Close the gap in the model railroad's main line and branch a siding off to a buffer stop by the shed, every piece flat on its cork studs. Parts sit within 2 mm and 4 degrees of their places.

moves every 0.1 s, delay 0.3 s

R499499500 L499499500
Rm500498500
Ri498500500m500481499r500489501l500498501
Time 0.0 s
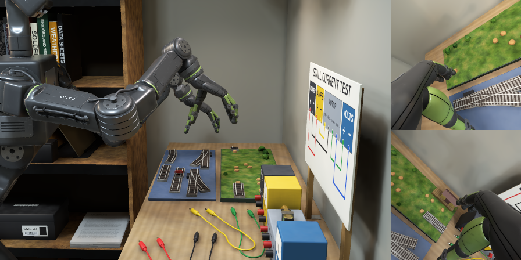C514 R513570564500600500599500512096t515488623i521606624m504606625r487607622l472604602e454554500 L507601654500600500401500489096t515512623i521394624m504394625r487393622l472396602e425600647

Ri496500500m500456485r500458494l502476507
Ri495500500m502444462r502436467l506446496
Rm502457456r503448447l507438468
Ri498500500m502481467r502476454l504461454
Rr501496475l502487462
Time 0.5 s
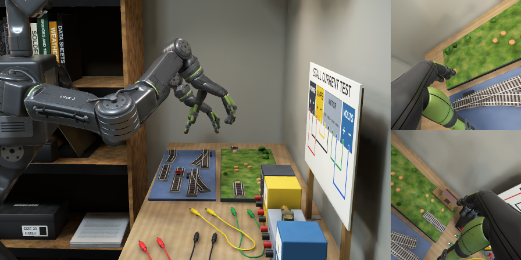C514 R513570564500600500599500512087t515488623i518605624m504574618r487579621l473591608e454554500 L507601654500600500401500489096t515512623i521394624m504394625r487393622l472396602e425600647

Rm500499493l500501484
Rt500501500i499499500m500500496r500500496l501500495
R496501497500502500500t500511501i499489501l501500497 L496499495500502500500e498501502
R492506491500505500500t500512501 L491499487500504500500e495504506
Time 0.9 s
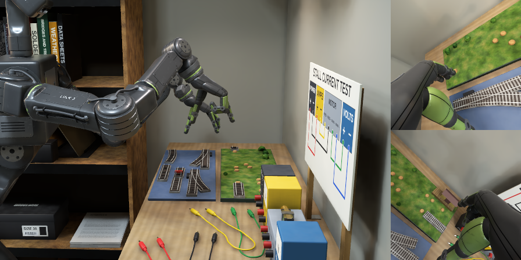C514 R513570564500600500599500512072t515488623i516605624m506544578r490540569l478539563e454554500 L507601654500600500401500489096t515512623i521394624m504394625r487393622l472396602e425600647

R485511481500510500500t500514499i500485496l500500499 L484498474500507500500e491508510
R479516472500515500500t500512494i500487489 L476498460500511500500e488510514
R475518466500519500500t500513486i501486483 L471498450500514500500e487508517
R473520463499521500500t500511484i501489486e483504473 L469499445499516500500e489504520
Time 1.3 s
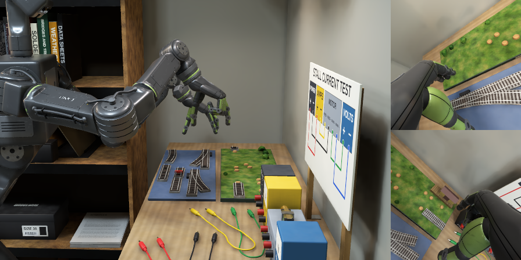C514 R510573560500600500600500504053t515500624i515592625m506544575r490540566l479539560e452556496 L504601648500600500400500495096t515512623i521394624m504394625r487393622l472396602e423602649

R472521462499522501500t501510488i502490493e481493469 L468499443499516500500e494498522
R472522461500522501500t501512494i501490498e480490469 L467500443499516501500e499494521
R472522462500522501500t501510498i500495500e479492472 L467499443499517501500e504492513
R472522462499522501500t501504499i501495500e479495476 L467499443499517500500e508492504
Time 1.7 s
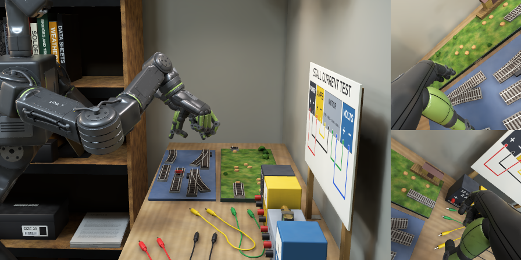C514 R498582544501600500596500473029t516515608i516576608m506544575r490540566l479539560e444558483 L490601625501600500402500518096t515512623i521394624m504394625r487393622l472396602e419604658

R472521462499522500500i500497500e478495477 L467498442499517500500e511490499
R472521462500522500500t500499500e477498478 L467498442499517500500e516485497
R507496506500496501500t500502500i500498500e505501505 L500503500500500501500 B500500500
Rt500504500
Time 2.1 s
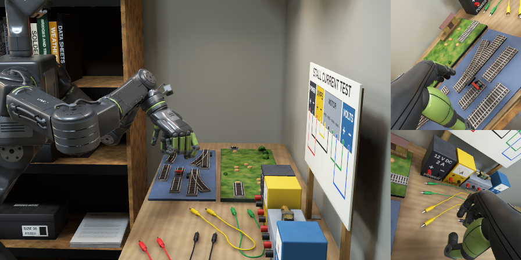C514 R485592527501600500582499443018t517523606i517568608m506544575r490540566l479539560e434555472 L476601604500600500408500539096t515512623i521394624m504394625r488393622l472396602e421602661

Rt500501500m500500499
R498498502t500501499i500497499m500500497r500500498l500500498
R498498501500500499500t500501499r500500497l501500497
Rt500503499i500496499m500500497r500500497 B500499501
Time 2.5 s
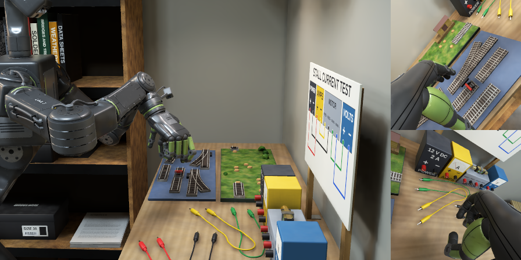C514 R487592528500600500584500445015t517526606i517567608m506544575r490540566l479539560e435555473 L476602603499600501408499539096t515512623i521394624m504394625r488393622l472396602e420602661

R499499501t501501501i500501501m500500502r500500502l500500501 B498493507
Rt500501501r500500502l500500502 B496480518
Rt500500501m500500502 B494467529
Ri500501500m500500501r500500501 L499498495 B492458537
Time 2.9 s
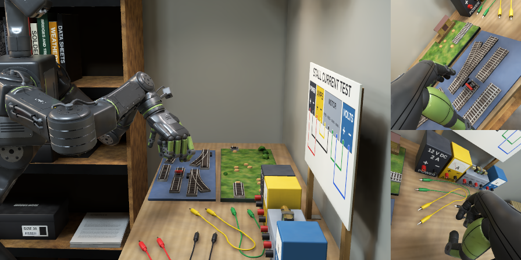C514 R487592529500600500584500445011t517527605i518564607m506544571r490540563l479539557e435555473 L476602604499600500408499539096t515512623i521394624m504394625r488393622l472396602e420602661

B490452541
B490451542
B492456538
B494465531
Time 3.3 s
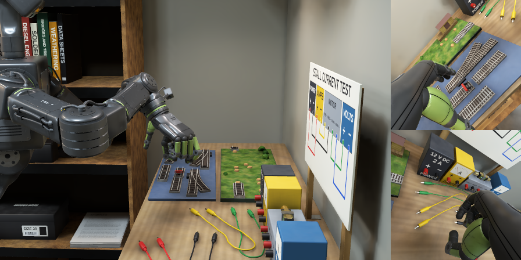C514 R491592525500600500589500454012t517527607i518566608m506544574r490540565l479539559e442555465 L473602599499600500405499530096t515512623i521394624m504394625r488393622l472396602e413602652

B496478520
B498491509
B499499506
B499499511
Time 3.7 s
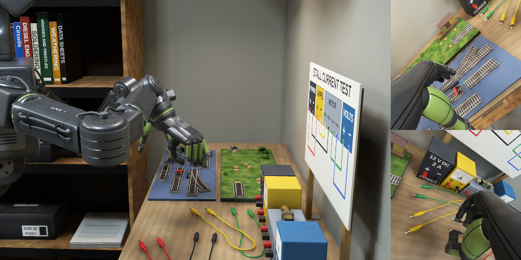C514 R496592519500600501593500463012t517527607i518566608m506543574r490540566l479539559e455555456 L470602591499600501402499520096t515512623i521394624m504394625r488393622l472396602e404602638

B498496520
B496494529
B495492537
B495490544
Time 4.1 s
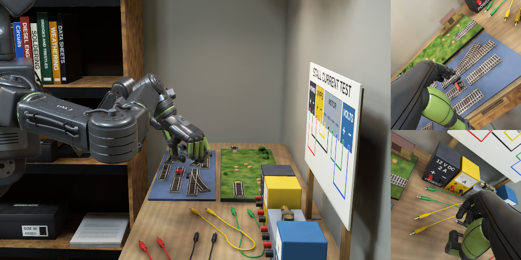C514 R496591525500600500595499467012t517527607i518566608m506543574r490540566l479539559e460555457 L468602595499600500401499515096t515512623i521394624m504394625r488393622l472396602e399602636

B495488551
B494488558
B493487564
B492486569
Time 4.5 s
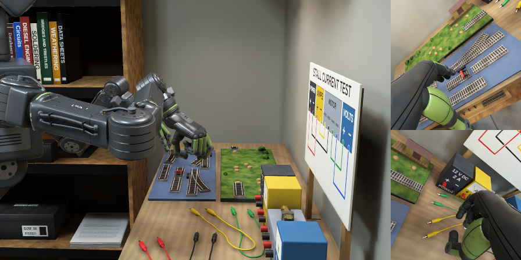C514 R498592534500600500598500478012t517527607i518566608m506543574r490540566l479539559e467555463 L462602601499600500400499505096t515512623i521394624m504394625r488393622l472396602e391602636

B492484572
B492483576
B492483578
B492483580
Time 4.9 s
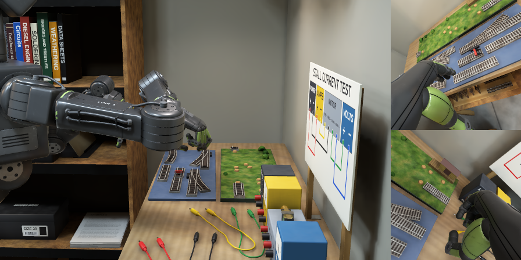C514 R497592555500600500600500498012t517527607i518566608m506543574r490540566l479539559e481555478 L448602613499600500401499484096t515512623i521394624m504394625r488393622l472396602e373602633

B492483580
B492483581
B492483580
B492484578
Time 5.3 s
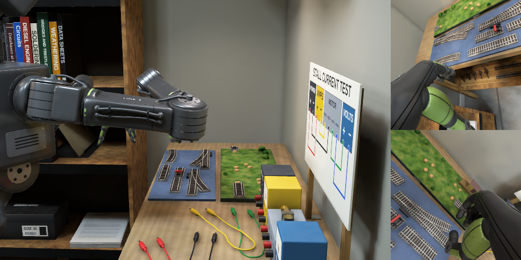C514 R490592581500600500597500525012t517527607i518566608m506543574r490540566l479539559e496555505 L427602624499600500409499458096t515512623i521394624m504394625r488393622l472396602e347602621

L499499499 B492484575
B492485570
B492486566
B493487561
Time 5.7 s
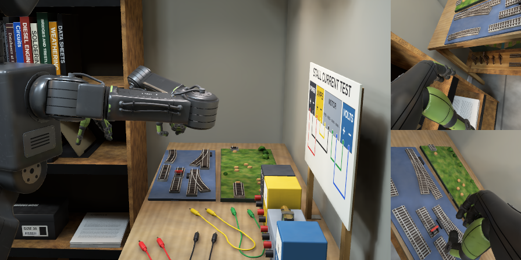C514 R480592600500600500589500545012t517527607i518566608m506543574r490540566l479539559e501555524 L409602628499600500420499440096t515512623i521394624m504394625r488393622l472396602e333602610

B494488556
B495490549
B496491542
B496493534
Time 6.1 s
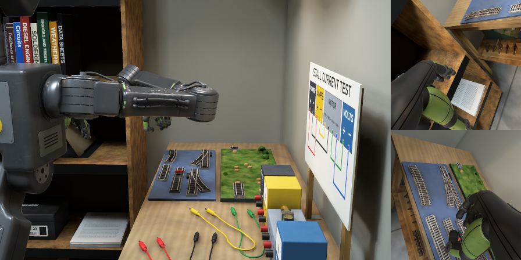C514 R465592616500600500577500564012t517527607i518566608m506543574r490540566l479539559e503555550 L390602628499600500435499424096t515512623i521394624m504394625r488393622l472396602e319602592

B497495526
B498497517
B499498509
hold
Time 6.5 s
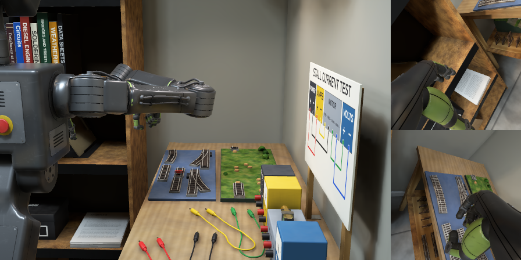C514 R457592623500600500570500571012t517527607i518566608m506543574r490540566l479539559e501555560 L382602627499600499443499418096t515512623i521394624m504394625r488393622l472396602e314602585

hold
hold
hold
R504499491500504500500
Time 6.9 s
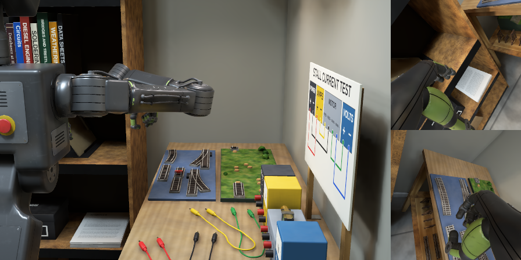C514 R455592624500600500569500573012t517527607i518566608m506543574r490540566l479539559e501555563 L379602627499600499445499416096t515512623i521394624m504394625r488393622l472396602e313602582

R510500482500509500500e506496491
R518507470500515500500e511493483
R524515461500520500500e514494476
R529519454500524500500e516495470
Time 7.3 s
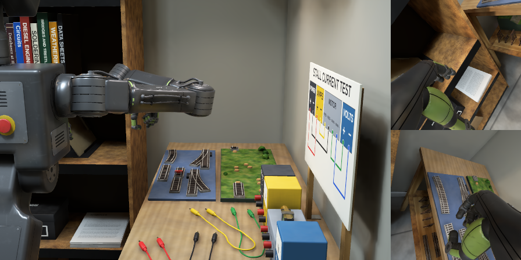C514 R457592621500600500573500568012t517527607i518566608m506543574r490540566l479539559e502555561 L379602627499600499445499416096t515512623i521394624m504394625r488393622l472396602e313602582

R531521450500526499500e515498467
R532524449499526499500
R531525450499526500500
R528527454500524500500
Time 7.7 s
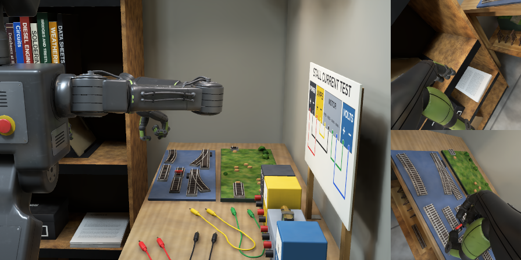C514 R470601601500600501592500539012t517527607i518566608m506543574r490540566l479539559e509553547 L380602627499600499445499416096t515512623i521394624m504394625r488393622l472396602e313602582

R524526461500521500500
R518519471499515500500
R511512482499510499500
R504505492
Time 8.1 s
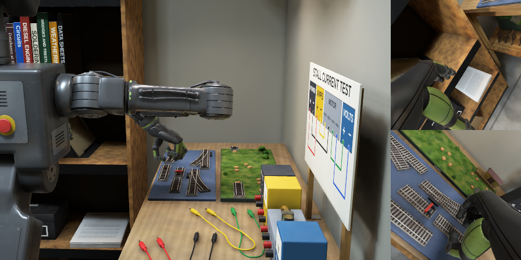C514 R482613581500600501600500504012t517527607i518566608m506543574r490540566l479539559e513552531 L380602627499600499445499416096t515512623i521394624m504394625r488393622l472396602e313602582

hold
R499499499500500500500
hold
R499500499
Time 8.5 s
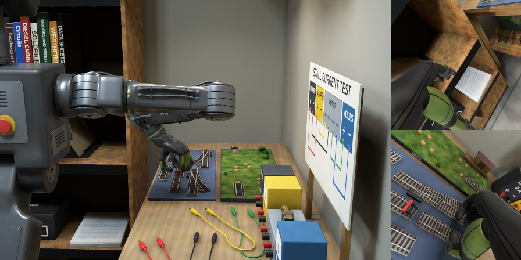C514 R485616577500600500600500495012t517527607i518566608m506543574r490540566l479539559e513551528 L379602627499600499445499416096t515512623i521394624m504394625r488393622l472396602e313602582

R498506499
R497512500
R497515500
R497515500
R497512499
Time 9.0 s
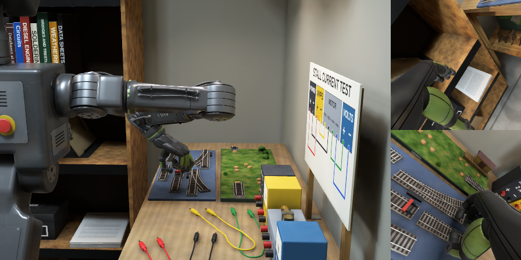C514 R485618577500600500600500495012t517527607i518566608m506543574r490540566l479539559e513552528 L379602627499600499445499416096t515512623i521394624m504394625r488393622l472396602e313602582

R498508499
R499506499
R499504499
R495502499
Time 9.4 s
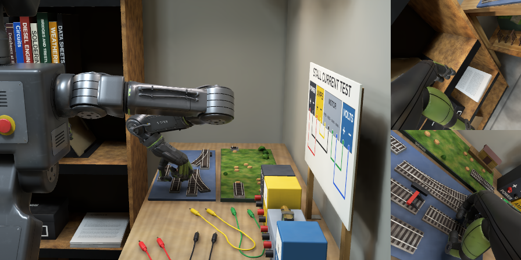C514 R484625577500600500600500495012t517527607i518566608m506543574r490540566l479539559e513555531 L379602627499600499445499416096t515512623i521394624m504394625r488393622l472396602e313602582

R491501499
R489500499
R490500499
R493497499
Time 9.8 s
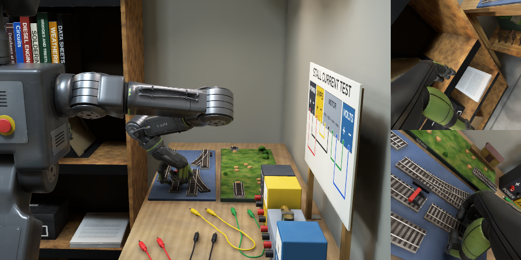C514 R483627577500600500600500495012t517528606i518567607m506543574r490540566l479539559e512556532 L379602627499600499445499416096t515512623i521394624m504394625r488393622l472396602e313602582

R496494499
R499491499
R501489500
R508487504500498500500
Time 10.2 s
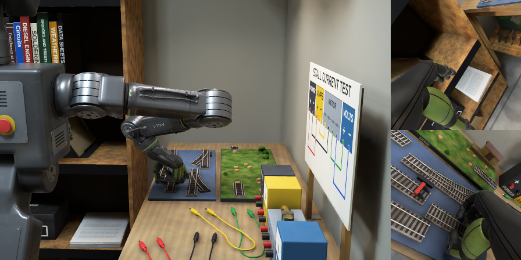C514 R480626577500600500600500495012t517527606i518567608m506543574r490540566l479539559e512557534 L379602627499600499445499416096t515512623i521394624m504394625r488393622l472396602e313602582

R518486508500496500500
R532491513500494500500
R540496518500492500500
R534498515500493500500
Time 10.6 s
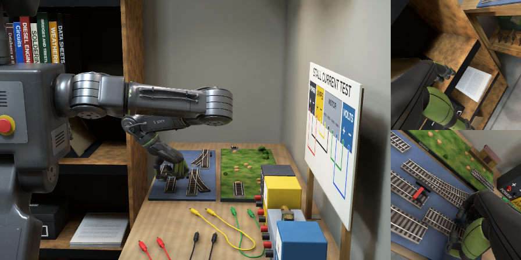C514 R483621578500600500600500497012t517527607i518567608m506543574r490540566l479539559e513553530 L379602627499600499445499416096t515512623i521394624m504394625r488393622l472396602e313602582

R521498509501496500500
R509498504
hold
R499499499
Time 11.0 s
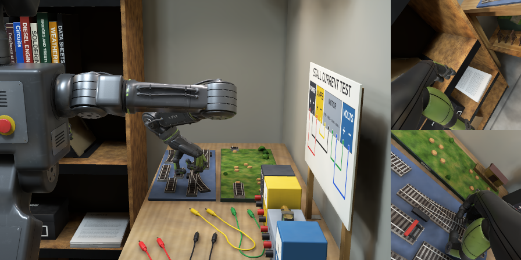C514 R498620585500600499600500506012t517527607i518567608m506543574r490540566l479539559e514549522 L380602627499600499445499416096t515512623i521394624m504394625r488393622l472396602e313602582

hold
hold
hold
R498498499
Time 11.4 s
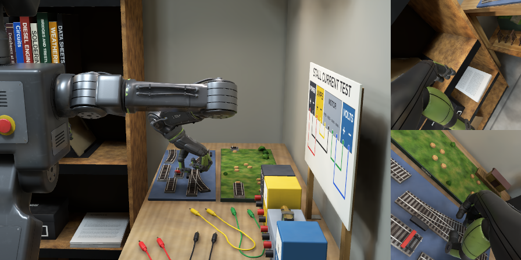C514 R500620586500600500600500507012t517527607i518567608m506543574r490540566l479539559e514548522 L379602627499600499445499416096t515512623i521394624m504394625r488393622l472396602e313602582

hold
R498498499
hold
hold
R499501499t500494500i499506500
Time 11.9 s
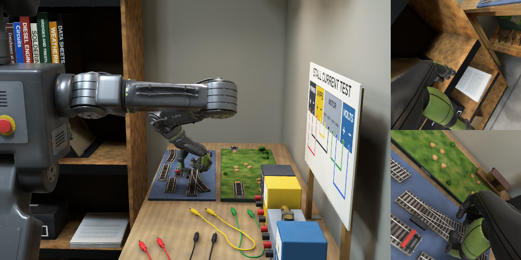C514 R499620585500600500600500507012t517527607i518567608m506543574r490540566l479539559e514548522 L379602627499600499445499416096t515512623i521394624m504394625r488393622l472396602e313602582

R499503499t498488502i498512500
R499504499
R500504499t498493500
R500504499t500498499
R499504499
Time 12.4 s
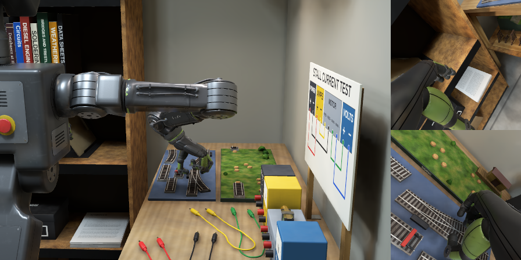C514 R499621585500600500600500507024t516520608i516575608m506543574r490540566l479539559e514549522 L379602627499600499445499416096t515512623i521394624m504394625r488393622l472396602e313602582

R499506499
R499508499
R499508499
R499506499
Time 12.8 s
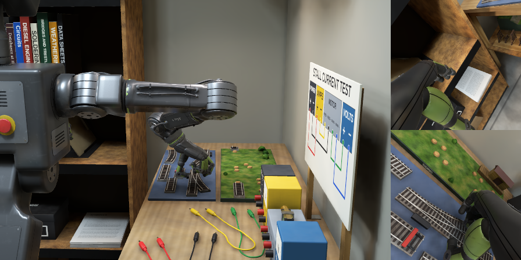C514 R499624585500600500600500507030t516516607i516579608m506543574r490540566l479539559e514550523 L379602627499600499445499416096t515512623i521394624m504394625r488393622l472396602e313602582

R499505499
R499503499
R499501499
hold
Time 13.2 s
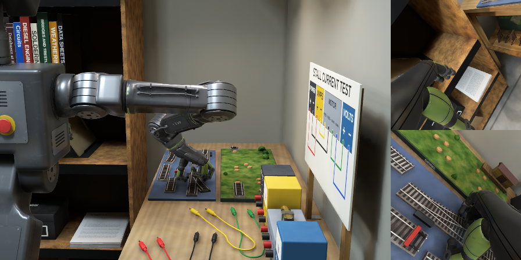C514 R499628585500600500600500507030t516516607i516579608m506543574r490540566l479539559e514551524 L379602627499600499445499416096t515512623i521394624m504394625r488393622l472396602e313602582

hold
Rt501505499i501495500
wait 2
Rt500501500i500499500
Rt500503500i500497499m500500498r500500498l500500499
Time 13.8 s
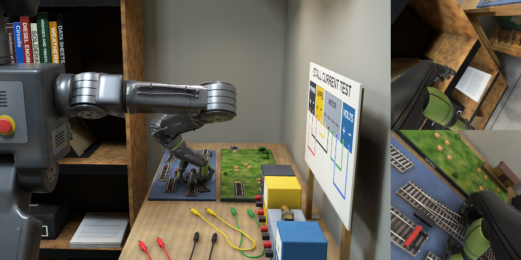C514 R499628585500600500600500507027t516518607i516577608m506543574r490540566l479539559e514551524 L379602627499600499445499416096t515512623i521394624m504394625r488393622l472396602e313602582

Rt500504499i500495498m500500497r500500497l501500497
R499497500m500500497
R499493500t500505499i501495499m500500497r500500497
R499489499m500500497r500500497l501501497
R499487499m500500497
R502483503m500500497r500500497
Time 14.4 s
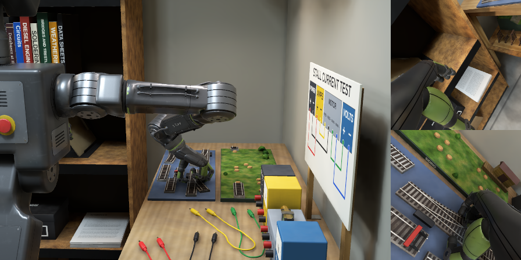C514 R499628585500600500600500507026t516518607i516576607m506544571r490540563l479539557e514551524 L379602627499600499445499416096t515512623i521394624m504394625r488393622l472396602e313602582

R507479510m500500497r500501497l500500498
R514477521
R521476532m500500497r500501498l500500498
R527477540
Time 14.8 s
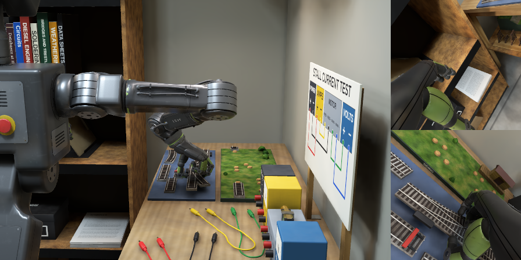C514 R500623586500600500600500507026t516519607i517576608m506544568r490540560l479540554e514549523 L379602627499600499445499416096t515512623i521394624m504394625r488393622l472396602e313602582

R530480546500500499500
R531486548500501499500m500501498r499501499l500501499e495506531
R532493547e493503533
R532502547e490506536
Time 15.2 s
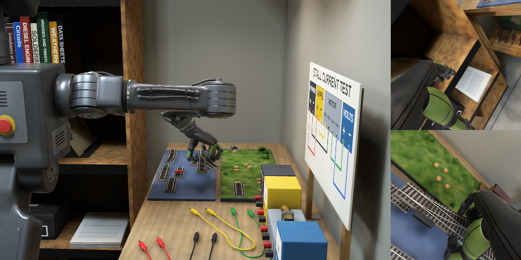C514 R509613599500600500600500507026t516519607i517576608m506544564r490541558l479540552e513550527 L379602627499600499445499416096t515512623i521394624m504394625r488393622l472396602e313602582

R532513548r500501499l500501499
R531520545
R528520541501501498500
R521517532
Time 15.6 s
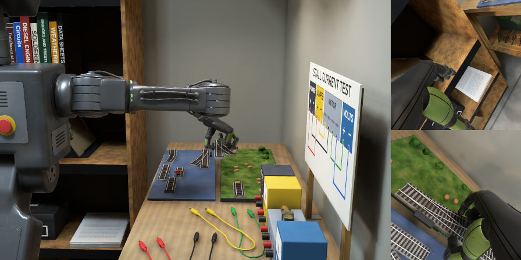C514 R524611620500600499600501506026t516519607i517576608m506545563r490542557l478541551e510553543 L379602627499600499445499416096t515512623i521394624m504394625r488393622l472396602e313602582

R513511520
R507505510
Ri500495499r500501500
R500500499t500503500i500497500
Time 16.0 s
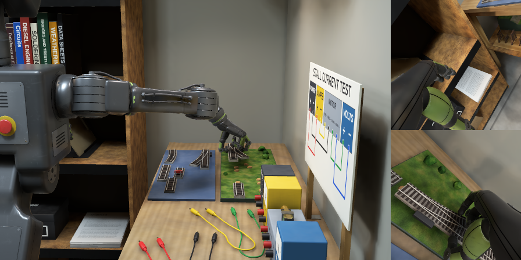C514 R537620639500600499600500505026t516519607i517576608m506545562r490542556l478542551e500559563 L380602627499600499445499416096t515512623i521394624m504394625r488393622l472396602e313602582

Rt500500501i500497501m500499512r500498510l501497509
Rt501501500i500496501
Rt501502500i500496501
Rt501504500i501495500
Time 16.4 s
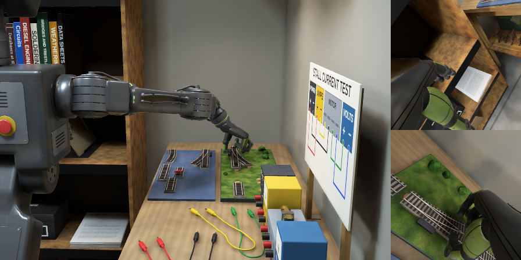C514 R539621641501600500600499505018t516524606i517569607m506545563r490543556l478542551e500559564 L379602627499600499445499416096t515512623i521394624m504394625r488393622l472396602e313602582

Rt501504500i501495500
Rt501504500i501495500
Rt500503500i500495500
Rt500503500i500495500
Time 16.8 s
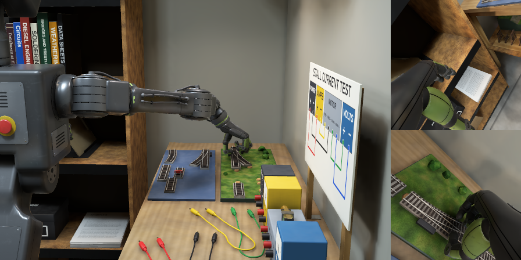C514 R539621641501600500600499505012t517527606i518565608m506543574r490541566l479539559e499559564 L379602627499600499445499416096t515512623i521394624m504394625r488393622l472396602e313602582

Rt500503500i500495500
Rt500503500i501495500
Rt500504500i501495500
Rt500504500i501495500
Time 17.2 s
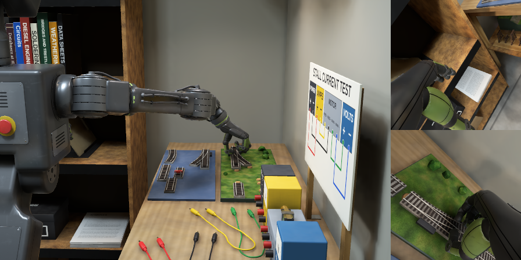C514 R539621641501600500600499505006t518530606i518560608m506544574r490541566l479539560e500559564 L379602627499600499445499416096t515512623i521394624m504394625r488393622l472396602e313602582

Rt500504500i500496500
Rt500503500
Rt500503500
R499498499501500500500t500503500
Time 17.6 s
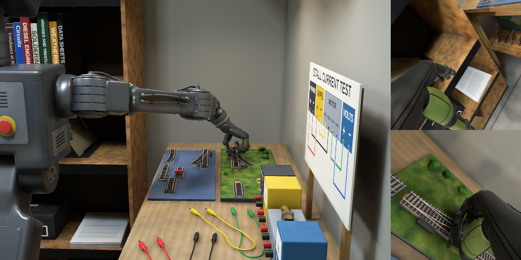C514 R539621641501600500600499505000t518535606i519553608m506544574r490541566l479539560e500559564 L379602627499600499445499416096t515512623i521394624m504394625r488393622l472396602e313602582

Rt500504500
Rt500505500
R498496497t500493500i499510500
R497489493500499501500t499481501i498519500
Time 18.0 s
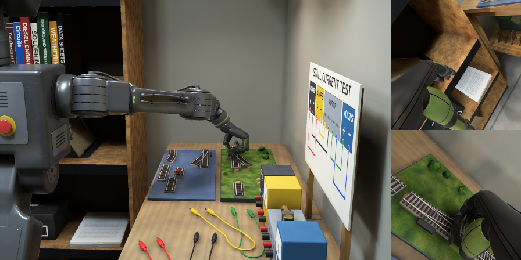C514 R539621641501600500600499505000t518538607i519552608m506544574r490541566l479539560e500559564 L379602627499600499445499416096t515512623i521394624m504394625r488393622l472396602e313602582

R497484490t497476501i498522499
R498489492t498484501i498518499
R498495497t499491500
Rt499497499
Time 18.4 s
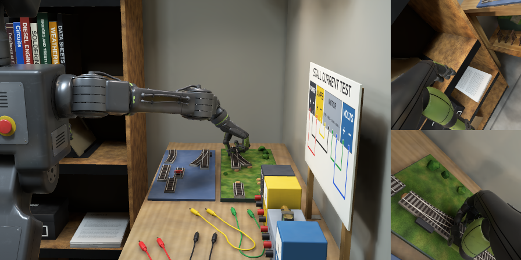C514 R539619639500600500600500506010t517529608i518565609m506544574r490541566l479539560e502557560 L379602627499600499445499416096t515512623i521394624m504394625r488393622l472396602e313602582

Rt500498499
hold
hold
hold
